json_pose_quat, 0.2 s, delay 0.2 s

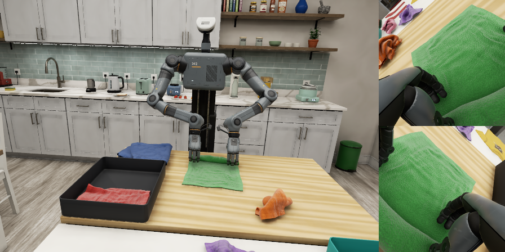R 451 -15 823, -27 0 -96, 96 1 -27, 38, tips 17 20 124, 26 74 125, 6 74 124, -15 75 121. L 464 178 823, -26 1 -97, -97 -1 25, 37, tips 17 -20 123, 26 -74 124, 6 -74 125, -15 -74 121. Base. Camera 1736 33 1388, -96 -7 -28, -8 100 3
{"right": {"position": [0.451, -0.015, 0.823], "rotation": [0.095, -0.697, -0.705, 0.097], "gripper": 0.038, "thumb": [0.017, 0.020, 0.124], "index": [0.026, 0.074, 0.125], "middle": [0.006, 0.074, 0.124], "ring": [-0.015, 0.075, 0.121]}, "left": {"position": [0.464, 0.178, 0.823], "rotation": [0.087, 0.705, -0.697, -0.095], "gripper": 0.037, "thumb": [0.017, -0.020, 0.123], "index": [0.026, -0.074, 0.124], "middle": [0.006, -0.074, 0.125], "ring": [-0.015, -0.074, 0.121]}, "base": [0.000, 0.000, 0.000]}

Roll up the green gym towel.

{"right": {"position": [0.450, -0.015, 0.840], "rotation": [0.067, -0.700, -0.708, 0.068], "gripper": 0.043, "thumb": [0.017, 0.017, 0.124], "index": [0.026, 0.076, 0.125], "middle": [0.006, 0.077, 0.124], "ring": [-0.015, 0.077, 0.121]}, "left": {"position": [0.463, 0.178, 0.841], "rotation": [0.057, 0.709, -0.700, -0.069], "gripper": 0.043, "thumb": [0.017, -0.018, 0.123], "index": [0.026, -0.076, 0.124], "middle": [0.006, -0.077, 0.125], "ring": [-0.015, -0.077, 0.121]}}
